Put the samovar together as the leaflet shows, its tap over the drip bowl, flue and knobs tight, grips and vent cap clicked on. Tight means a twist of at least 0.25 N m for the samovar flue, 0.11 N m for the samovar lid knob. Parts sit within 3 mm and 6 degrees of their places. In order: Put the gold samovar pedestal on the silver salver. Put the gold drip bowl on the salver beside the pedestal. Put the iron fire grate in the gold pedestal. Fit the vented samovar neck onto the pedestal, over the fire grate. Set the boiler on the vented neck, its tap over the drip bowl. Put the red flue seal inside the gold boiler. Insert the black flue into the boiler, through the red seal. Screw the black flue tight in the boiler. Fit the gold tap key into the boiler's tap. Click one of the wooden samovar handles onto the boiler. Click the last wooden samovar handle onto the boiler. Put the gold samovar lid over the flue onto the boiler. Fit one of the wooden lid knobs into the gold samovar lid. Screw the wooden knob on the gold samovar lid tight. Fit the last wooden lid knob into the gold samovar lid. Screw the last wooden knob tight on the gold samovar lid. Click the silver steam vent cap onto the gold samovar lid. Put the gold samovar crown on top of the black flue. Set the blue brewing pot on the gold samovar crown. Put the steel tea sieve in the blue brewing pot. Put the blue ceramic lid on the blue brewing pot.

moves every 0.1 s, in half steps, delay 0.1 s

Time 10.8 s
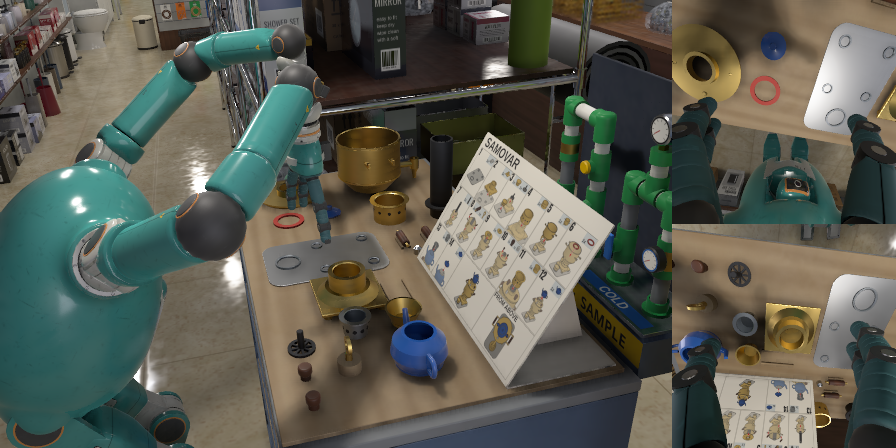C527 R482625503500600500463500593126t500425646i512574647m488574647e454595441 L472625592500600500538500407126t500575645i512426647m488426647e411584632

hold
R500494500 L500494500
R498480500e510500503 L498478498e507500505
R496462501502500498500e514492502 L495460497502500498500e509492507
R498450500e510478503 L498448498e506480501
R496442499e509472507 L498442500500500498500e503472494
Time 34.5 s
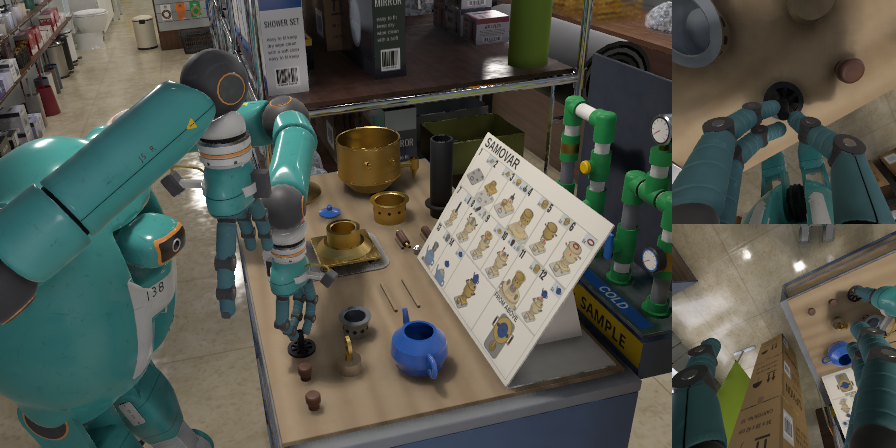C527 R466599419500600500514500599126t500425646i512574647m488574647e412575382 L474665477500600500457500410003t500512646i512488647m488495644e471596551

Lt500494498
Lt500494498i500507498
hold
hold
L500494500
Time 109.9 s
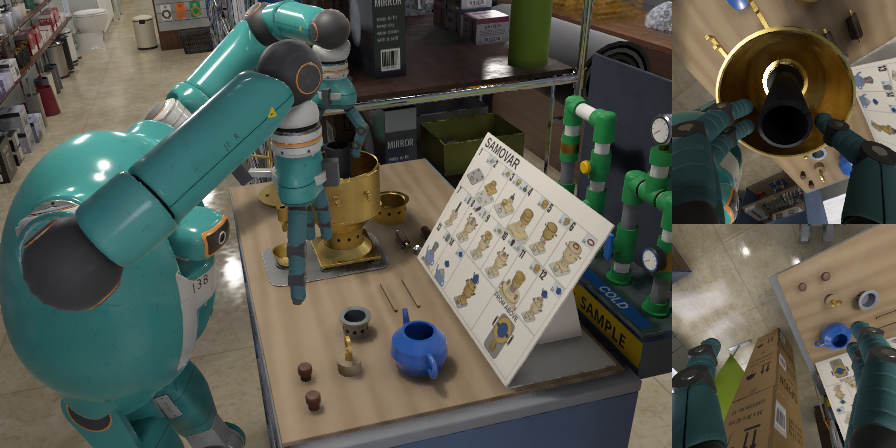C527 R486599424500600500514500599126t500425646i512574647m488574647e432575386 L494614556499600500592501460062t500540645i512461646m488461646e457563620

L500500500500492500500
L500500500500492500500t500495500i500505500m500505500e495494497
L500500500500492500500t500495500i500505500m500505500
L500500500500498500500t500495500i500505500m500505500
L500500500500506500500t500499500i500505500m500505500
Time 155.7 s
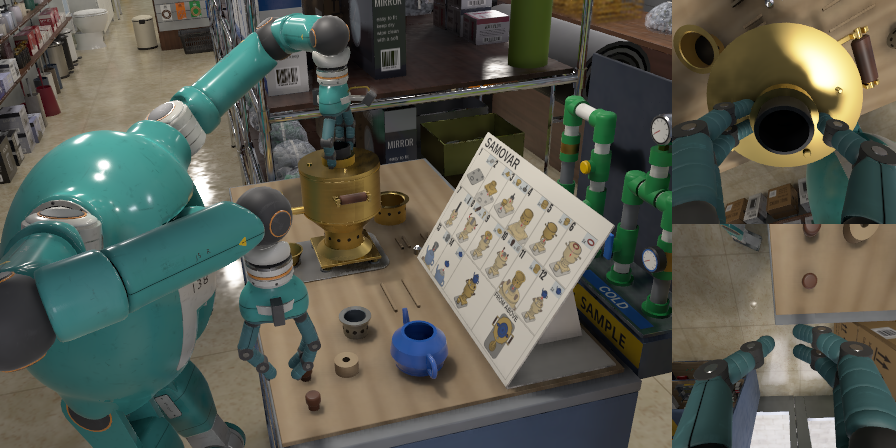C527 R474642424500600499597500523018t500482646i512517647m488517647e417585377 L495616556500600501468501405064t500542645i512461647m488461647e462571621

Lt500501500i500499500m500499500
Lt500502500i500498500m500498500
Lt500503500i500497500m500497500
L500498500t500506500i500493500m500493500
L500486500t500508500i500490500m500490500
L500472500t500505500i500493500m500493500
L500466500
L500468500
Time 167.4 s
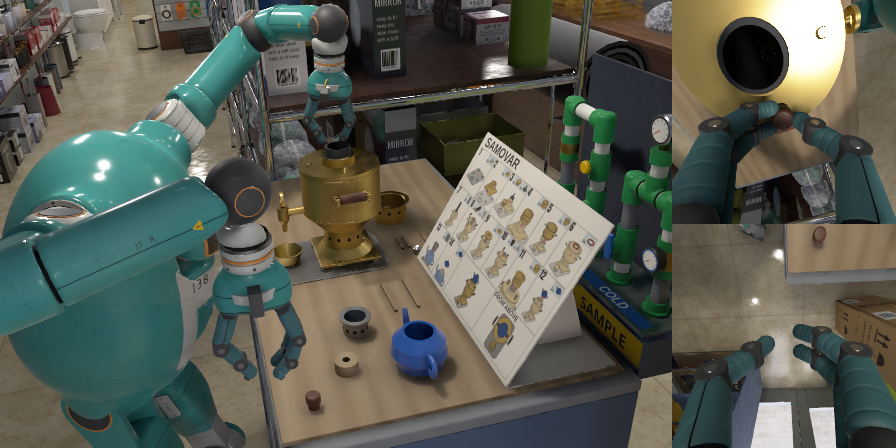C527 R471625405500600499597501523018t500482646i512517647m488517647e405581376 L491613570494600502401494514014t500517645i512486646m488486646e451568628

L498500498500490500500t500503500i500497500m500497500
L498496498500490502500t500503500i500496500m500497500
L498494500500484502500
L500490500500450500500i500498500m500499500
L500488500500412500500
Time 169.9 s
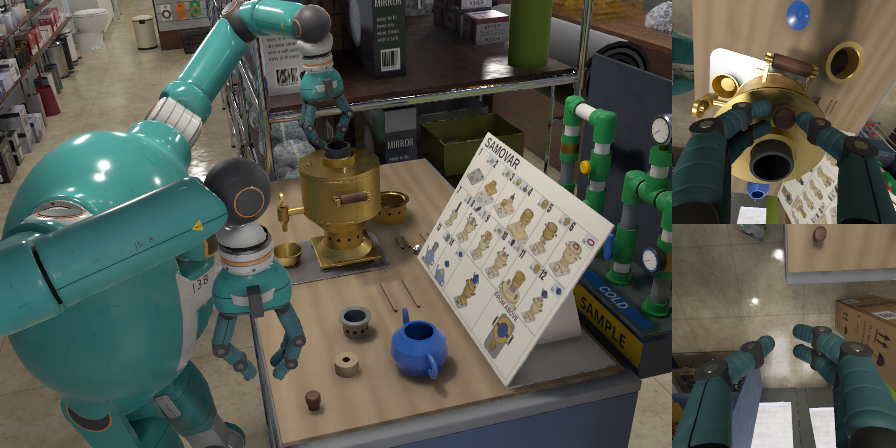C527 R471625405500600499597500523018t500482646i512517647m488517647e405581376 L491613571508600502589492545025t500521646i512480646m488480647e443562630

L500500500500496500500t500495500i500504500m500504500
L500500498500492500500i500505500m500505500
L500500500500492500500t500495500m500505500
L500500500500492500500t500500499i500505500m500505500
L500500500500498500500i500505500m500505500
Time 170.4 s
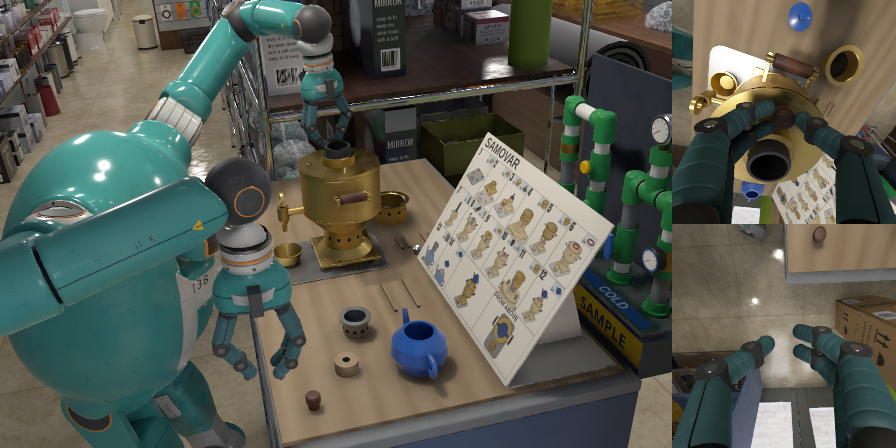C527 R471625405500600499597500523018t500482646i512517647m488517647e405581376 L491613571508600502587492549017t500518646i512484646m488484647e443562630

L500500500500506500500i500505500m500500499
L500500500500510500500t500496499i500501499m500502499
L500500500500516500500t500489497i500504498m500506498
L500500500500552500500t500486495i500506497m500509497
L500500500500590500500t500488496i500507497
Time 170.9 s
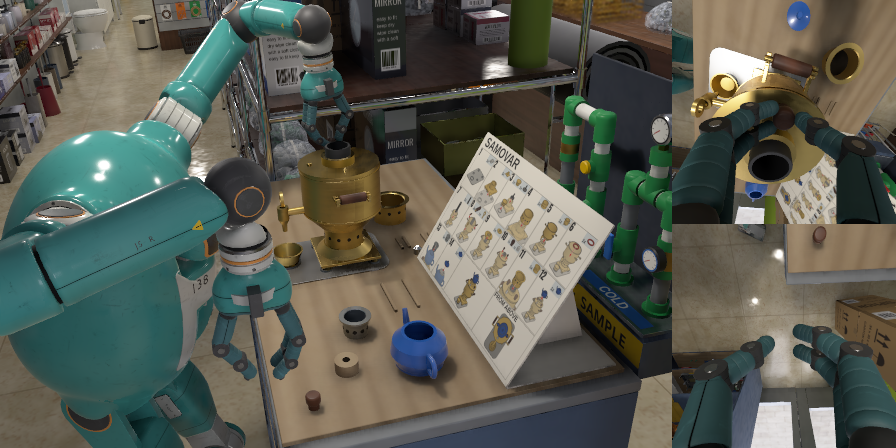C527 R471625405500600499597501523018t500482646i512517647m488517647e405581376 L491613570508600501592492539015t500518645i512487646m488485647e443563631

L500500500500606500500i500507497m500509497e495510509
L500500498500610500500i500508497
L500500498500612500500t500487495i500509497m500511496
L500500498500612502500t500485494m500512496
L500500498500612500500t500484493i500510496m500512495e502502500
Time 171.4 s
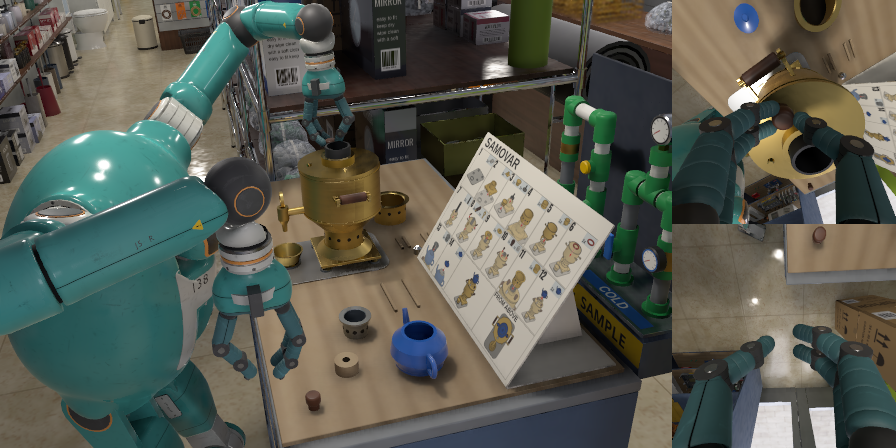C527 R471625405500600499597501523018t500482646i512517647m488517647e405581376 L491613570506600494582492443013t500517645i512488646m488486646e443566632

L500500498500610500500
L498500498500610500500
L498500498500612500500
L498500498500612500500e511500494
L498500498500612500500
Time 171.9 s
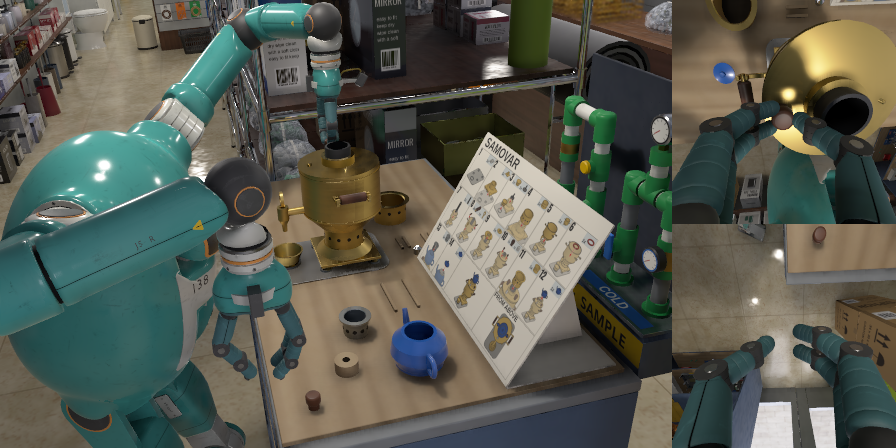C527 R471625405500600499597501523018t500482646i512517647m488517647e405581376 L491613570498600493492493401013t500517645i512488646m488486646e446567631

L498500498500610500500
L500500498500610500500
L500500498500612500500t500488495i500508497m500511496e513500492
L498500500500612500500t500490496i500507497m500509497
L498500500500610500500t500488495i500508497m500510496
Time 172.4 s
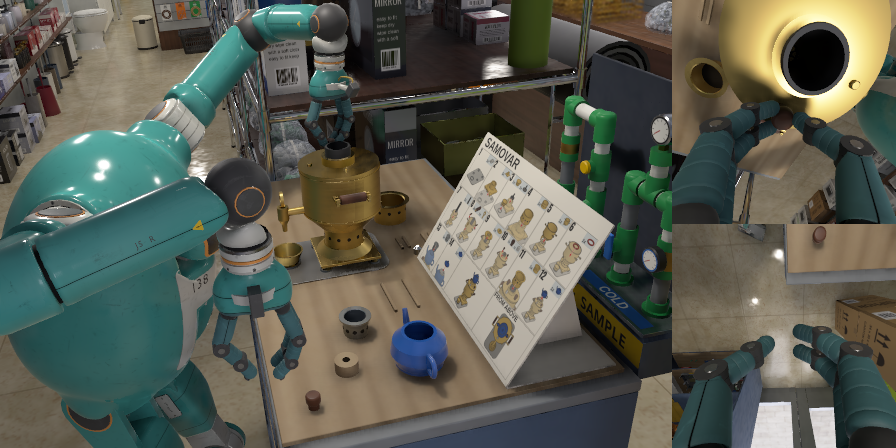C527 R471625405500600499597501523018t500482646i512517647m488517647e405581376 L490613570493600499410493458013t500517645i512487646m488486646e450567629

L500500500500602500500t500487495i500509497m500512496e507500495
L500500500500564500500t500485494i500511496m500513495
L500500500500524500500t500487495i500509497m500511496
Lt500490496i500507497m500509496
hold
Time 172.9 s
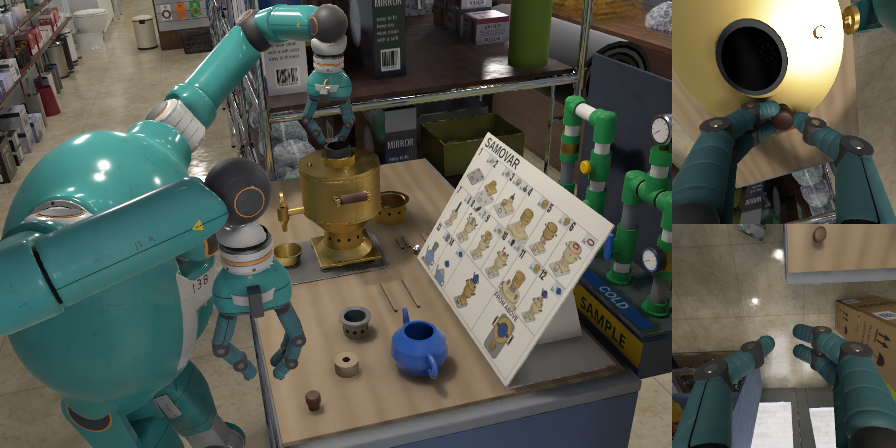C527 R471625405500600499597500523018t500482646i512517647m488517647e405581376 L490613570494600503402494517013t500517645i512487646m488486646e451568628

Lt500492497i500505498m500507498
L500500500500496500500t500497499i500502499m500502499
L500500500500492500500t500501500i500499500m500499500
L500500500500490500500t500502500i500498500m500498500
L500498500500490500500t500503500i500497500m500497500
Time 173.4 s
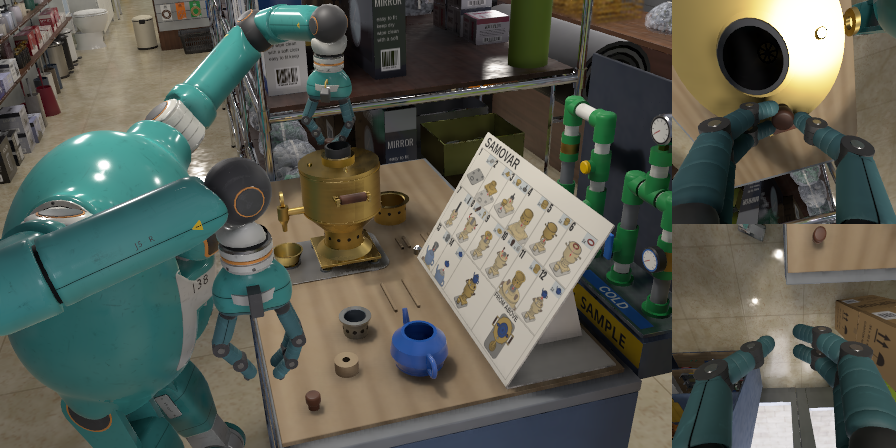C527 R471625405500600499597500523018t500482646i512517647m488517647e405581376 L490613570494600503401494512017t500519645i512486646m488484647e451567628

L500496500500490500500t500503500i500497500m500497500
L500494500500484500500t500502500i500497500
L500490500500450500500i500496500m500498500
L500490502498412500500
L500494502498396500500e486494504
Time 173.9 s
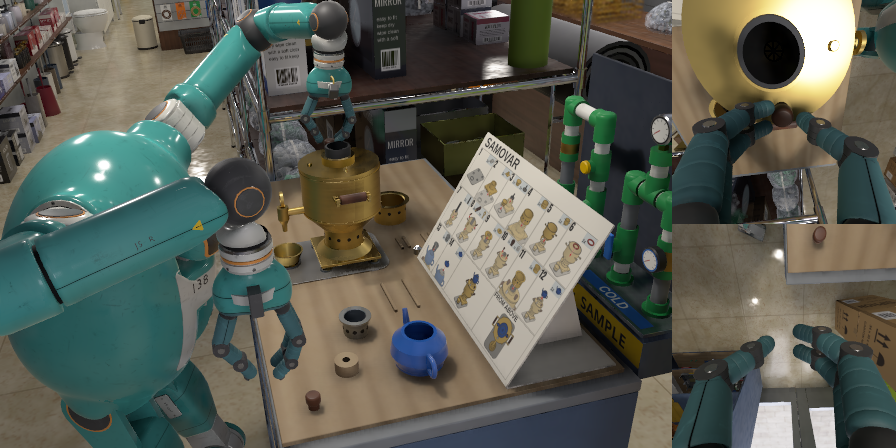C527 R471625404500600499597500523018t500482646i512517647m488517647e405581376 L490611570493600499404493473024t500521645i512481646m488480647e450567629

L502498500500394500500m500499500
L500498500500392500500i500499500
L500500500500392500500e487498506
L500500502500392500500
L500500502500392500500
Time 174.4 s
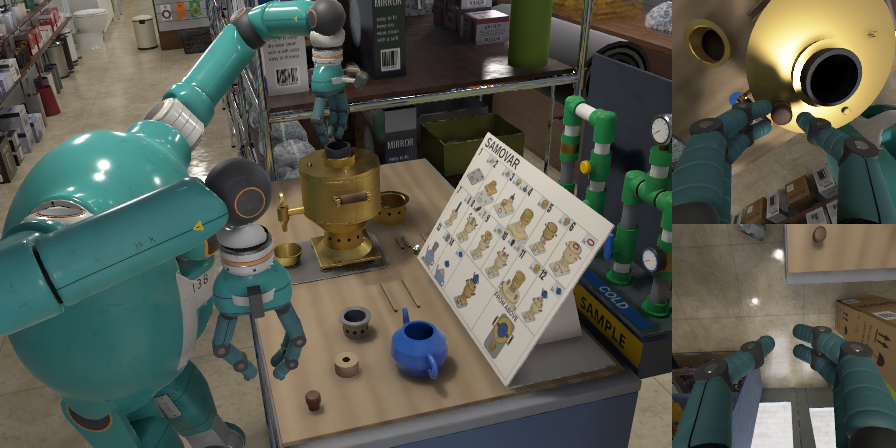C527 R471625405500600499597501523018t500482646i512517647m488517647e405581376 L491611570497600493473493404025t500521645i512480646m488480647e446566631

L500500502500392500500e485496506
L500500500500394500500
L500500500500394500500
L500500500500392500500
L500500500500392500500e490490499
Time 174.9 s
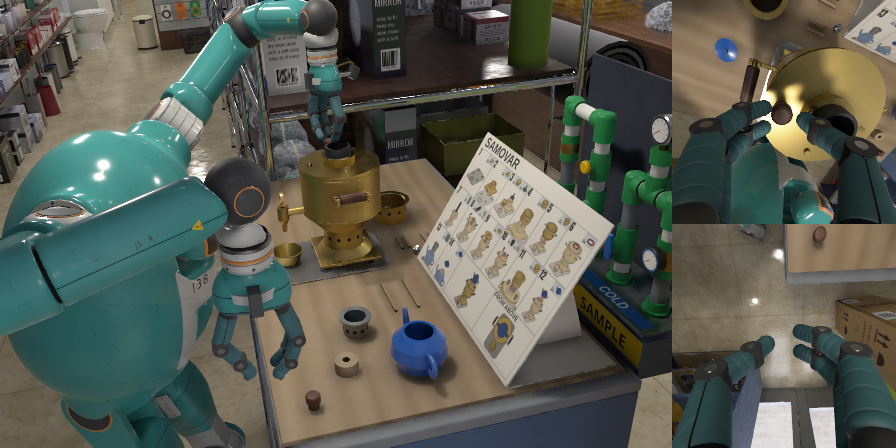C527 R471625405500600499597501523018t500482646i512517647m488517647e405581376 L491611570505600494574492433025t500521645i512480646m488480647e443566632

L500500500500392500500
L498504500500392500500
L498508500500392500500
L500510500500392500500e503488492
L500510500500400500500e501484490
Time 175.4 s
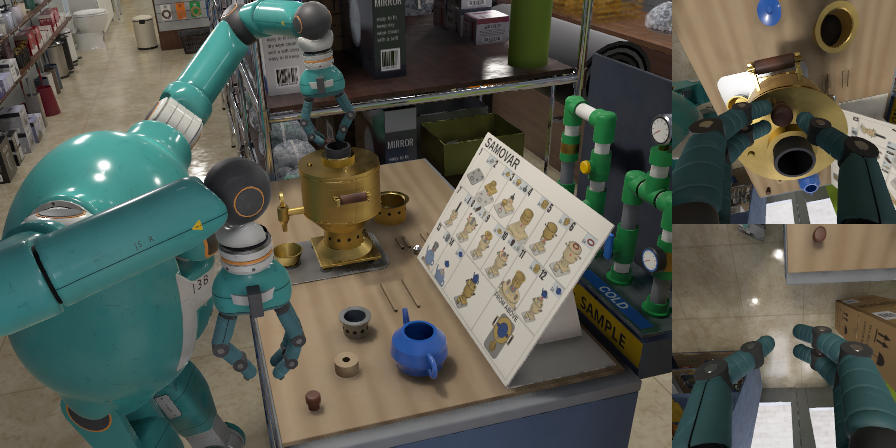C527 R471625405500600499597501523018t500482646i512517647m488517647e405581376 L491612570508600500598492518025t500521645i512480646m488480647e443563631

L500506500500438500500
L500504500500478500500
hold
hold
L500500500500496500500t500496500i500503500m500504500
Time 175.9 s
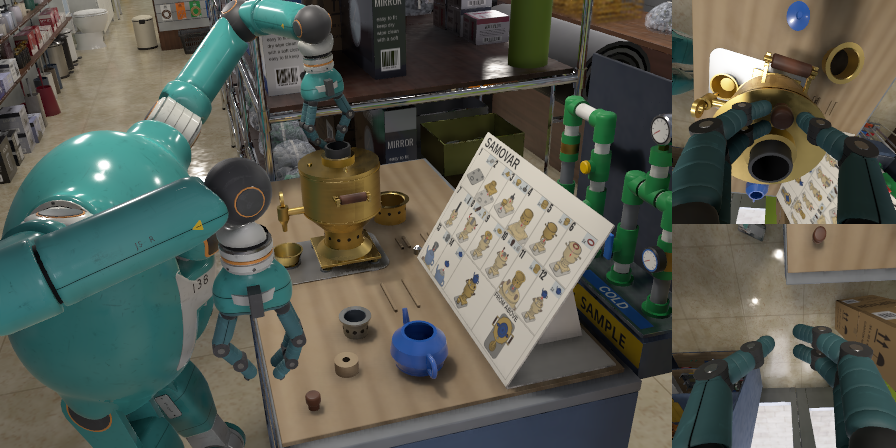C527 R471625405500600499597500523018t500482646i512517647m488517647e405581376 L491613571508600502589492544025t500521645i512480646m488480647e443562630

L500500500500492500500t500495500i500504500m500505500
L500500500500492500500m500505500
L500500500500492500500t500495500i500504500m500505500
L500500500500498500500t500501500i500504500m500501500
L500500500500506500500t500499499i500499500
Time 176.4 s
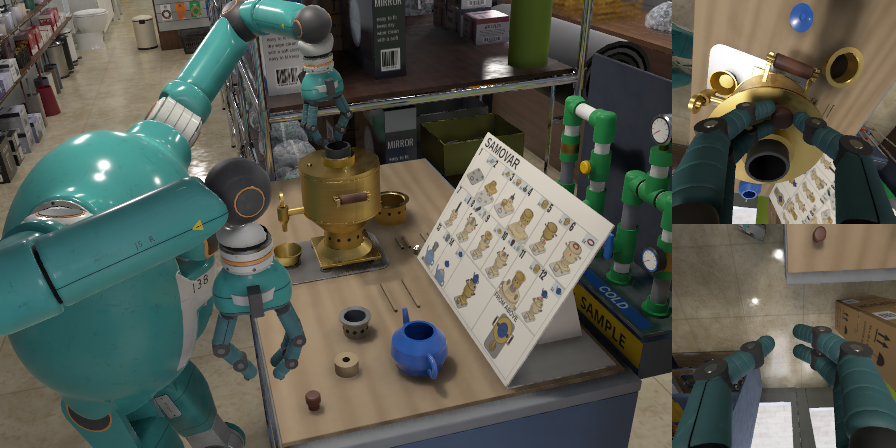C527 R471625405500600499597500523018t500482646i512517647m488517647e405581376 L491613570508600502586492550017t500517646i512484647m488484647e443562630

L500500500500510500500t500493498i500503499m500506498
L500500500500516500500t500486495i500508497m500510496
L500500500500552500500t500483493i500512496m500513495
L500500500500590500500
L500500500500606500500m500513495
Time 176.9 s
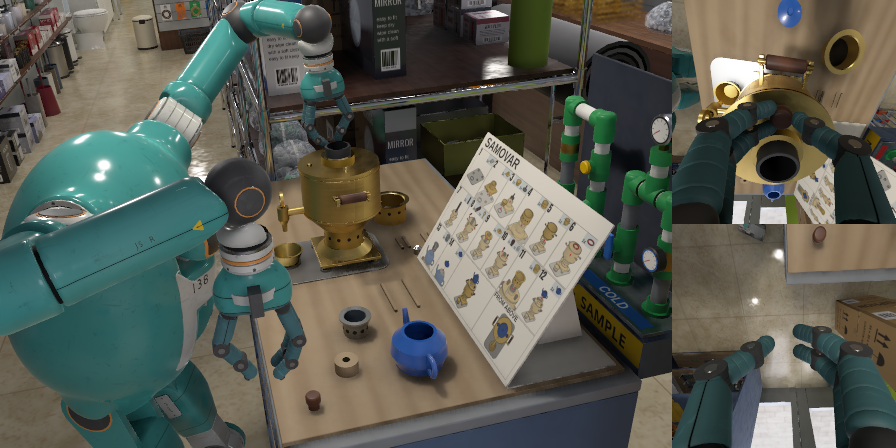C527 R471625405500600499597501523018t500482646i512517647m488517647e405581376 L491613570508600499599492512013t500515645i512485646m488485646e443564631

L500500500500610500500i500511496e497508506
L500500500500612500500
L500500500500612500500
L500500500500610500500
L500500500500610500500e506502497
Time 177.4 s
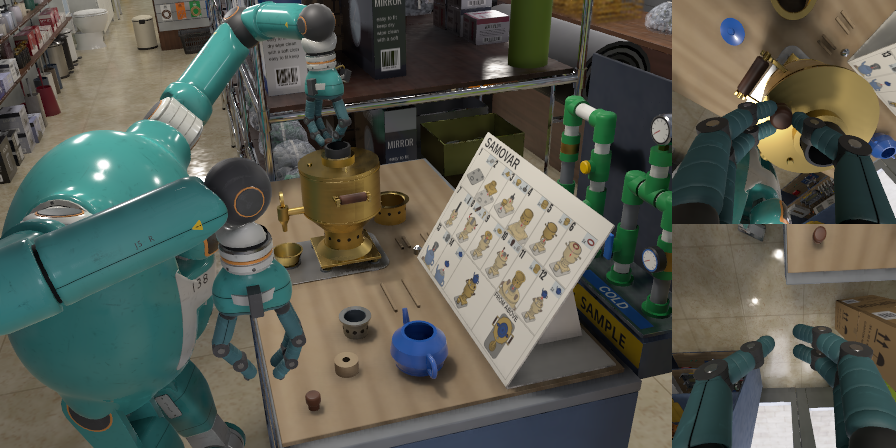C527 R471625405500600499597501523018t500482646i512517647m488517647e405581376 L491613570504600493560492421013t500515645i512485646m488485646e444567632

L500500500500612500500
L500500500500612500500
L500500500500610500500
L500500500500610500500e511500494
L500500498500612500500
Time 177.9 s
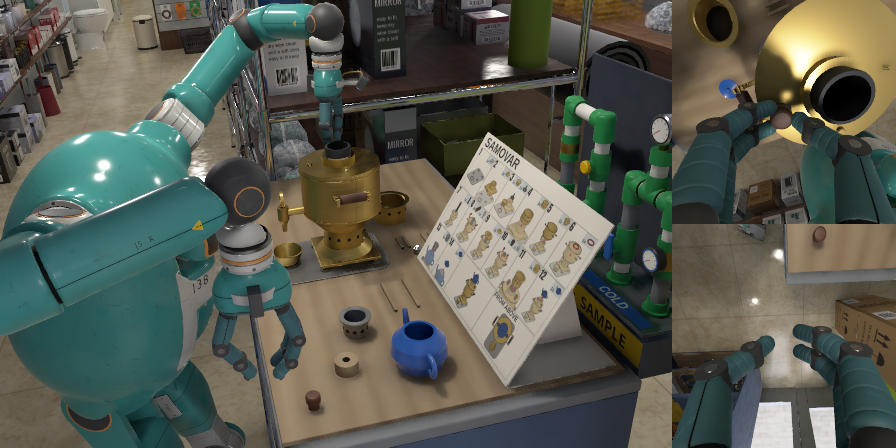C527 R471625405500600499597500523018t500482646i512517647m488517647e405581376 L490613570496600494462493408013t500515645i512485646m488485646e447567631

L500500498500612500500
L500500500500610500500e513500492
L500500500500610500500
L500500500500612500500
L500500500498604500500e509500493
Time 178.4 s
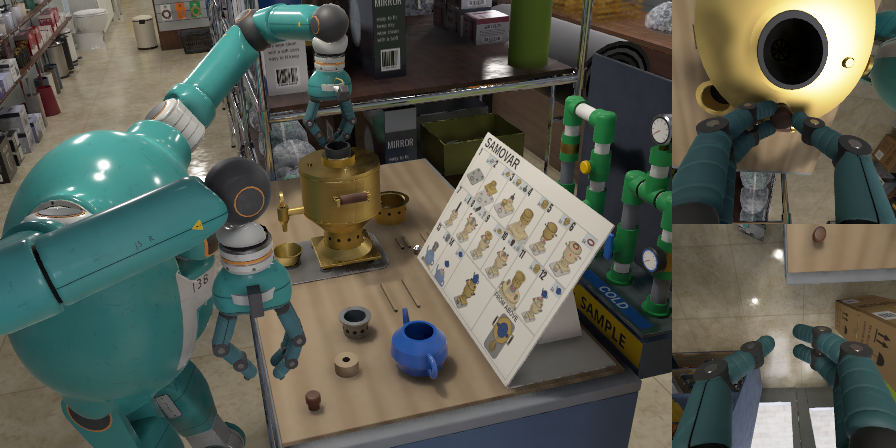C527 R471625405500600499597500523018t500482646i512517647m488517647e405581376 L490613570493600501401493487013t500515645i512485646m488485646e451568629

L498500500500564500500
L498500498500522500500
hold
hold
L500500500500496500500t500488496i500509497m500510497
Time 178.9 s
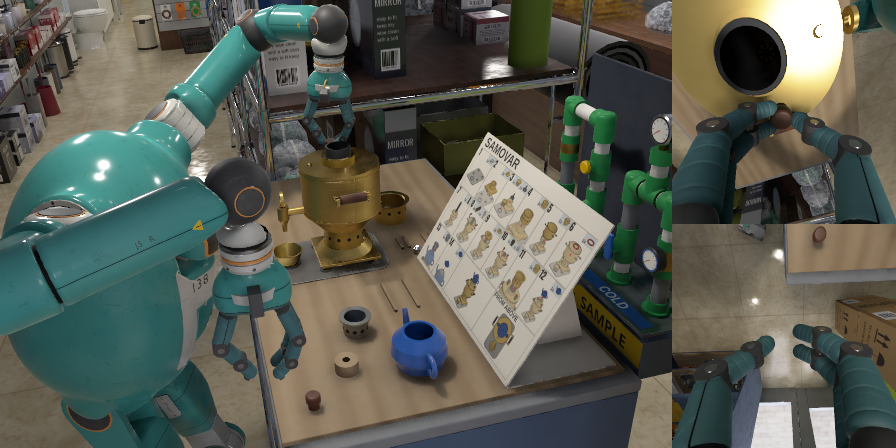C527 R471625405500600499597501523018t500482646i512517647m488517647e405581376 L490613570494600502401493515013t500515645i512485646m488485646e451567628

L500500500500492500500t500496499i500503499m500503499
L500498500500492500500t500501500i500499500m500499500
L500498500500492500500t500502500i500498500m500498500
L500496500500490500500t500503500i500497500m500497500
L500494500500484500500t500503500i500497500m500497500
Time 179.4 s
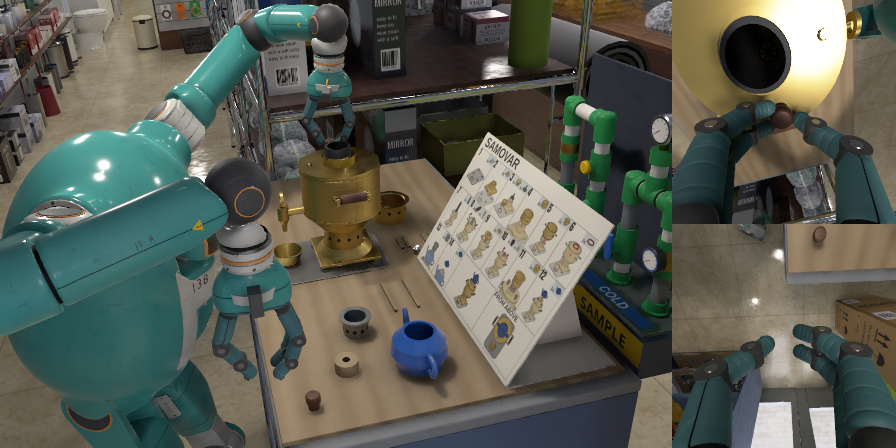C527 R471625405500600499597501523018t500482646i512517647m488517647e405581376 L490613570493600502401493508019t500518646i512483646m488482647e451567628

L500490500500450500500
L502490500500412500500
L502494500500396500500t500501500i500499500m500499500e485494506
L500498500500392500500t500501500
L500498502500392500500i500499500
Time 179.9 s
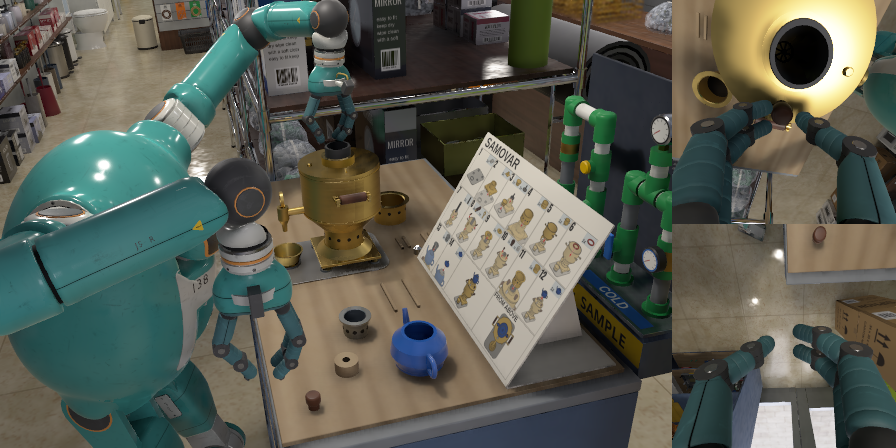C527 R471625405500600499597501523018t500482646i512517647m488517647e405581376 L490611570494600497423493437024t500521646i512480646m488480647e448566629

L500500502500392500500t500501500
L500500500500392500500e485496506
L500500500500392500500
L500500500500394500500
L500502502500394500500e485496506
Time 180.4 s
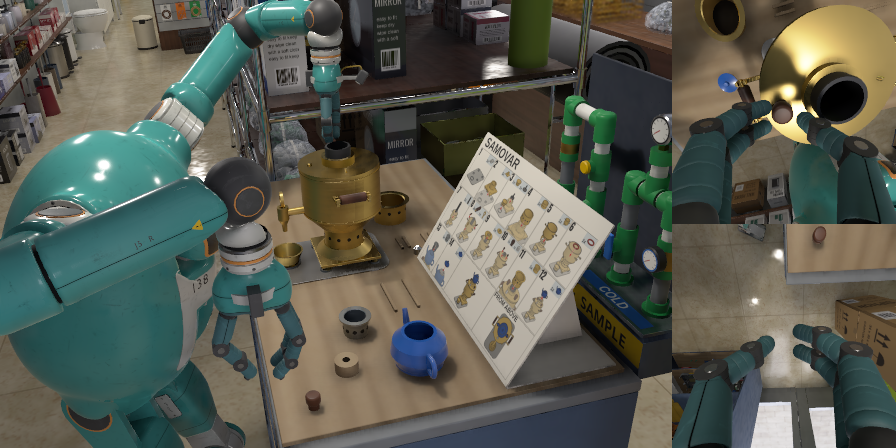C527 R471625405500600499597500523018t500482646i512517647m488517647e405581376 L491611570500600493512493401025t500521646i512480646m488480647e445566631

L500500502500392500500
L500498500500392500500
L500500500500392500500
L500500500500392500500e492490499
L498504500500392500500
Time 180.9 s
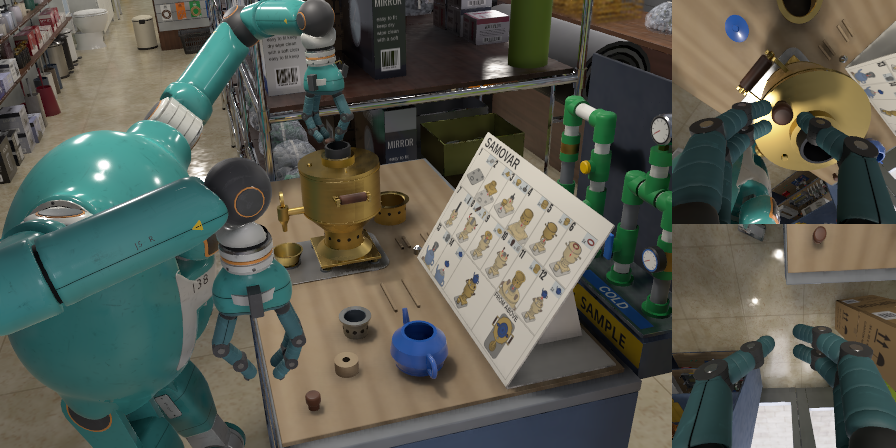C527 R471625405500600499597501523018t500482646i512517647m488517647e405581376 L491611570506600495591492459025t500521646i512480646m488480647e442564632

L498508500500392500500
L500510500500392500500
L500510500500400500500e503486490
L500506500500438500500
L500502500500478500500
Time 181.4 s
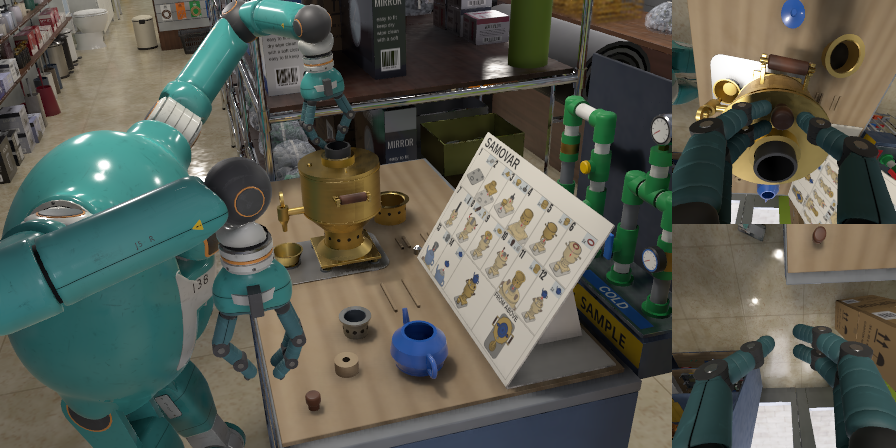C527 R471625405500600499597500523018t500482646i512517647m488517647e405581376 L491613570508600502590492543025t500521646i512480646m488480647e443562630

hold
hold
L500500500500496500500t500495500i500504500m500505500
L500498500500492500500t500494500i500505500m500506500
L500498500500492500500m500506500
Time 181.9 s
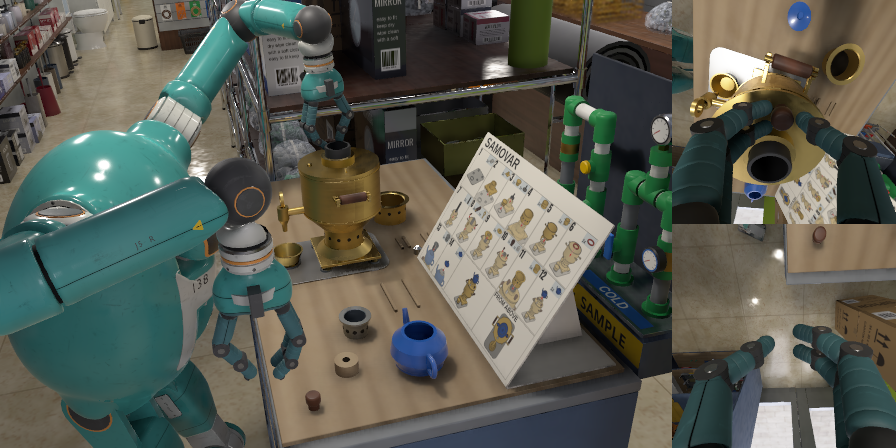C527 R471625405500600499597501523018t500482646i512517647m488517647e405581376 L491613571507600502588492547019t500518646i512482647m488483647e443562630

L500500500500494500500t500499500i500505500m500501499
L500500500500498500500i500505500m500501499
L500500500500504500500i500505500
L500500500500508500500t500495498i500502499m500505499
L500500500500518500500t500488495i500505497m500509497
